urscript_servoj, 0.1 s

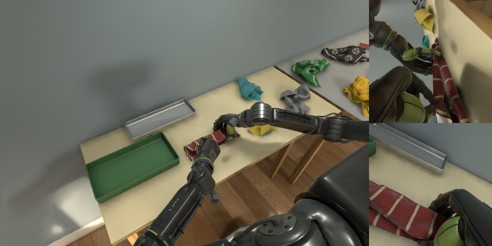R joints 37 23 -55 106 19 -77 65, 488 -21 798, 0 26 -97, 100 0 0, 48, tips 16 19 124, 21 82 125, 4 83 124, -12 82 121, -27 82 109. L joints 34 54 -68 124 -2 -30 -3, 460 104 836, 83 0 -56, -9 99 -14, 0, tips 12 -42 122, 17 -53 124, 7 -45 63, -10 -43 56, -22 -41 51. Torso joints 381. Base. Camera 53 390 1515, 59 -32 -74, -50 -87 -2
servoj([0.6539, 0.3949, -0.9551, 1.8519, 0.3355, -1.3500, 1.1263]) # right
rq_move(127) # right
set_thumb([0.016, 0.019, 0.124]) # right
set_index([0.021, 0.082, 0.125]) # right
set_middle([0.004, 0.083, 0.124]) # right
set_ring([-0.012, 0.082, 0.121]) # right
set_little([-0.027, 0.082, 0.109]) # right
servoj([0.5896, 0.9466, -1.1801, 2.1670, -0.0338, -0.5266, -0.0567]) # left
rq_move(255) # left
set_thumb([0.012, -0.042, 0.122]) # left
set_index([0.017, -0.053, 0.124]) # left
set_middle([0.007, -0.045, 0.063]) # left
set_ring([-0.010, -0.043, 0.056]) # left
set_little([-0.022, -0.041, 0.051]) # left
set_torso([0.381])
set_base([0.000, 0.000, 0.0000])

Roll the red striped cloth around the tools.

servoj([0.6532, 0.3940, -0.9549, 1.8490, 0.3376, -1.3487, 1.1262]) # right
rq_move(176) # right
set_thumb([0.016, 0.024, 0.124]) # right
set_index([0.021, 0.074, 0.125]) # right
set_middle([0.004, 0.078, 0.125]) # right
set_ring([-0.012, 0.075, 0.121]) # right
set_little([-0.027, 0.077, 0.109]) # right
set_thumb([0.018, -0.062, 0.113]) # left
set_index([0.021, -0.032, 0.113]) # left
set_middle([0.006, -0.044, 0.063]) # left
set_ring([-0.010, -0.044, 0.055]) # left
set_little([-0.021, -0.041, 0.051]) # left
set_base([0.000, 0.000, 0.0002])
